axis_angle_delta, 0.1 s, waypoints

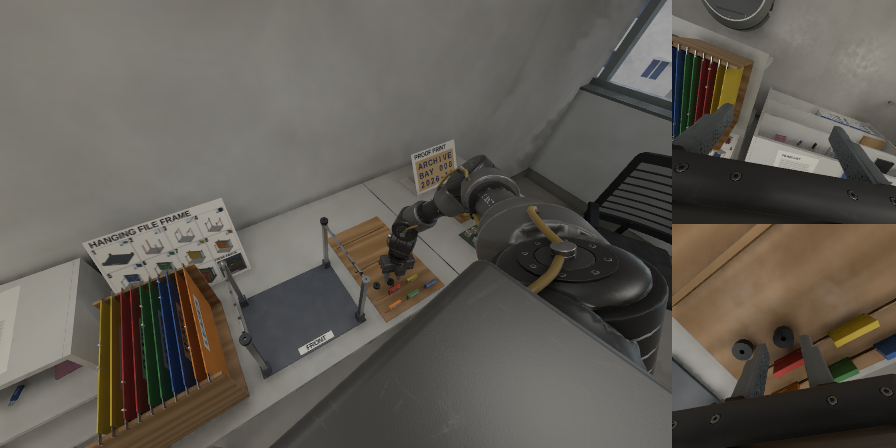R 386 -526 42, 0 0 -100, -45 -89 0, 36. L 408 442 535, 0 0 -100, 0 100 0, 110. Base. Head -38 47. Camera 113 -49 875, 54 -42 -73, -62 -79 0

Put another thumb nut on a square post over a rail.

right position: 0.1 0.0 -1.9; rotation: -0.03 -0.02 1.00 1.7
left position: 0.0 0.0 0.0
base: 0.0 0.0 0.0
head: 0.5 0.1
